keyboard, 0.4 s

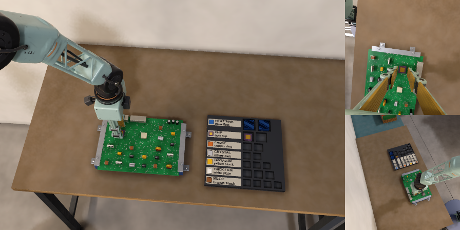R -208 1280 672, 0 100 0, 8 0 100, 38. Base. Camera 2223, -1 87 49, 100 1 0

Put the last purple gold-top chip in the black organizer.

> d1 f18
